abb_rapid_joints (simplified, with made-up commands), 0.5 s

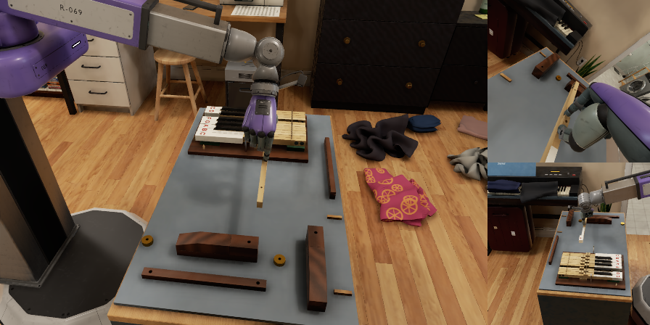R joints -5 76 148 -34 -82 103, 668 -45 149, -1 5 -100, -2 -100 -5, 1, tips 16 32 121, 17 65 123, 7 32 70, -8 28 65, -17 31 57. Torso joints 688. Base. Camera 699 -758 663, -9 79 -61, 99 12 0
MoveAbsJ [-5.2,75.5,148.4,-34.1,-81.8,103.2], v10, fine, tool0;
g_MoveTo 1.4;
Set_thumb [16.0,32.3,121.0];
Set_index [17.1,65.4,122.9];
Set_middle [6.9,32.0,69.6];
Set_ring [-7.8,28.3,65.0];
Set_little [-16.6,31.3,56.9];
Set_torso [687.7];
Set_base [0.0,0.0,0.0];

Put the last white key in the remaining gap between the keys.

MoveAbsJ [-15.6,75.2,121.4,-31.6,-62.8,73.9], v300, fine, tool0;
g_MoveTo 0.0;
Set_thumb [18.5,50.9,113.3];
Set_index [18.7,46.2,117.7];
Set_middle [6.8,32.0,69.4];
Set_ring [-8.0,28.4,63.9];
Set_little [-15.8,31.0,58.1];
